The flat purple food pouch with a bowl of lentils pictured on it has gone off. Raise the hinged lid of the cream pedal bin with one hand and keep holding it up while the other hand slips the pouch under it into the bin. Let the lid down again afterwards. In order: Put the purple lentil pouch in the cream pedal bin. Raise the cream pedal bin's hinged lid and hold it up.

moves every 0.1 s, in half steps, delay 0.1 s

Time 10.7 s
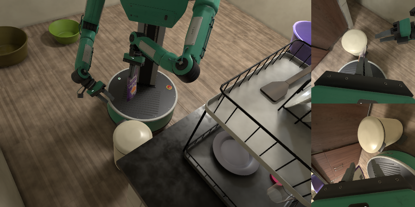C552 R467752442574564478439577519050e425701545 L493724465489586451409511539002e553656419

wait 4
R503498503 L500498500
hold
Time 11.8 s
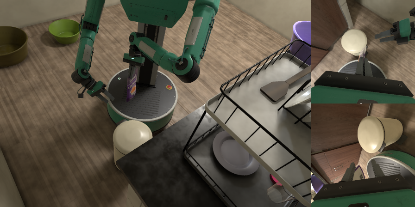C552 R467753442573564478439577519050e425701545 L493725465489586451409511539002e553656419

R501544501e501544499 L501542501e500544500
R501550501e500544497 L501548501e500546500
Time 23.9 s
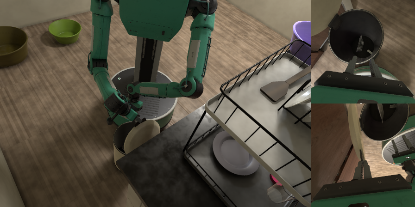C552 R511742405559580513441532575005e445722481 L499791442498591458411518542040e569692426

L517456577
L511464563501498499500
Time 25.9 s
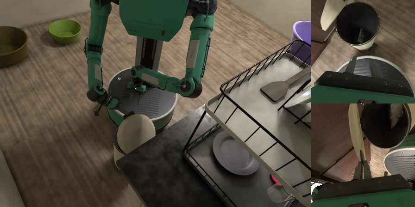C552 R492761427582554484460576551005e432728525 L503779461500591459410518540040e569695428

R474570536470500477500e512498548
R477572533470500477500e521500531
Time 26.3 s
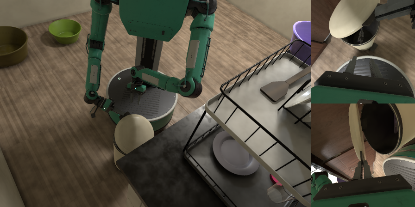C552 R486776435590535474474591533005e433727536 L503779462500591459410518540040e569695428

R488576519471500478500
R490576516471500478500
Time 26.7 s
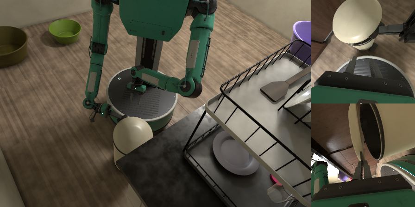C552 R483792439594515469489598514005e439729532 L503779461500591459410518540040e569695428

R501546501480500486500
R504534498486500489500
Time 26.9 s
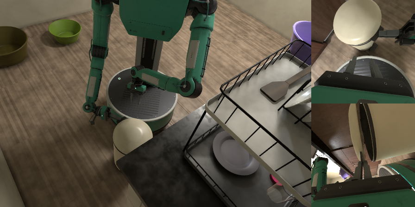C552 R482798440595507468495600507005e441729524 L503779461500591459410518540040e569695428

R506522497490500493500
R506512497493498496500
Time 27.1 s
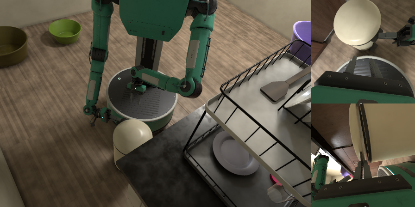C552 R482803441595501468499600501005e442730515 L503779461500591459410518540040e569695428

hold
hold
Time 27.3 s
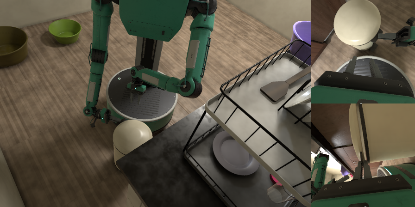C552 R482803441595500468500600500005e442730513 L503779461500591459410518540040e569695428

hold
R506498497500500500529
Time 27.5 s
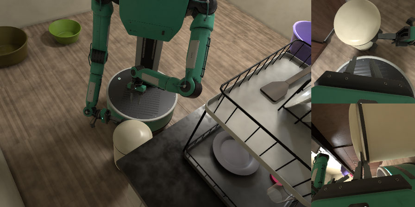C552 R482803441595500469500600500005e442729513 L503779461500591459410518540040e569695428

hold
hold
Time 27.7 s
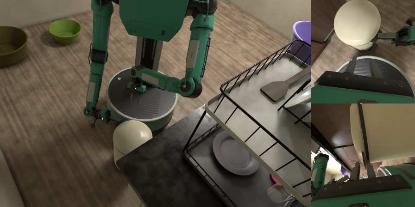C552 R482803440595500468500600500031e442729513 L503779461500591459410518540040e569695428

hold
R493496502
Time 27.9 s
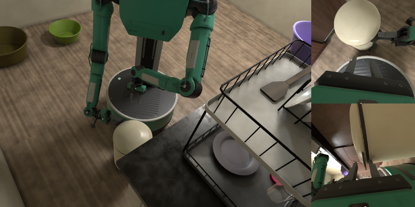C552 R483803440595500468500600500034e442729512 L503779461500591459410518540040e569695428

R479496508
R458490515502500504508
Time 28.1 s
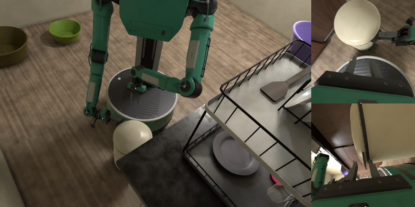C552 R482803440595500468500600500034e442729512 L503779461500591459410518540040e569695428

R437476523503500511500e469498562
R431462523506500520510
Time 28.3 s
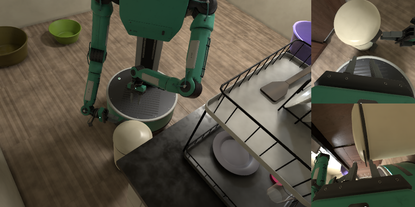C552 R474801443595504469496600501042e438729519 L503779461500591459410518540040e569695428

R445450520509500528500
R468444514511500532500
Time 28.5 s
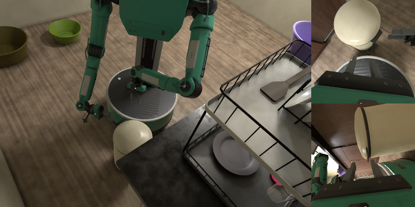C552 R469798444594512469489599504046e435729524 L503779462500591459410518540040e569695428

R480444509511500535500
R486448506512500534504
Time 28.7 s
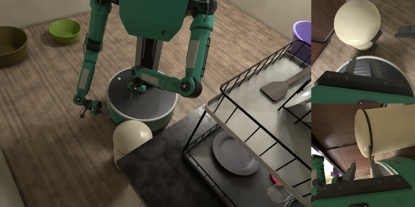C552 R466791446591528470473596509046e428725539 L503779462500591459410518540040e569695428

R490454504511502529500e470480546
R494464503508502524500e480486530
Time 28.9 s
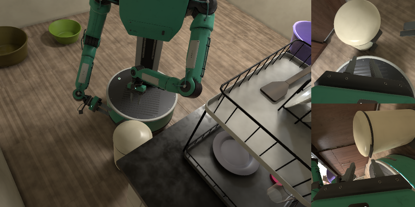C552 R465787446588537471465593512050e426724542 L503779461500591459410518540040e569695428

R497474500505500515500
R499486501502500507500
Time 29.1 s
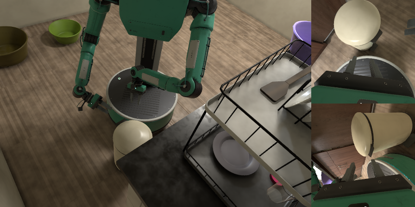C552 R464783446585545472457589515050e424722546 L503779461500591459410518540040e569695428

R500492500500500503500
hold
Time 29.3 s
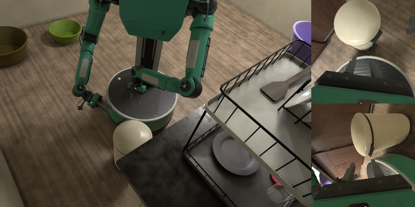C552 R464782446584547472456588515050e423722547 L503779461500591459410518540040e569695428

hold
R501500501
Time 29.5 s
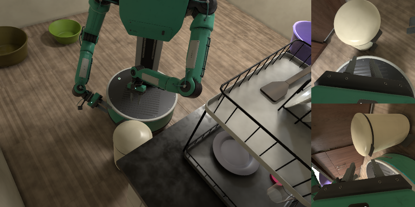C552 R464782446584547472456588515050e423721547 L503779461500591459410518540040e569695428

hold
hold
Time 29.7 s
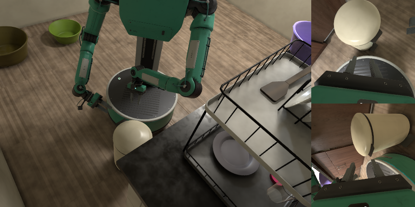C552 R464782446584547472456588515050e423722547 L503779461500591459410518540040e569695428

R501502501
hold
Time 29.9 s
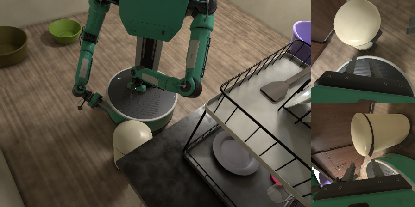C552 R464782446584547472456588515050e423722547 L503779461500591459410518540040e569695428

hold
hold
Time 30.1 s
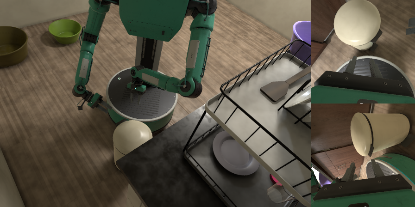C552 R464783446584547472456588515050e423722547 L503779461500591459410518540040e569695428

hold
hold
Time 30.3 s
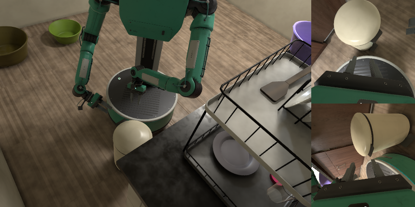C552 R464783446584547472456588515050e423722547 L503779461500591459410518540040e569695428

hold
hold
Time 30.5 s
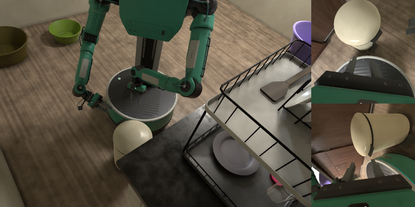C552 R464783446584547472456588515050e423722547 L503779461500591459410518540040e569695428

hold
hold
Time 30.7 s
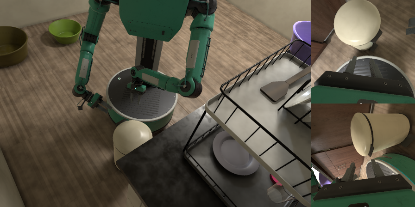C552 R464783446584547472456588515050e423722547 L503779461500591459410518540040e569695428

done
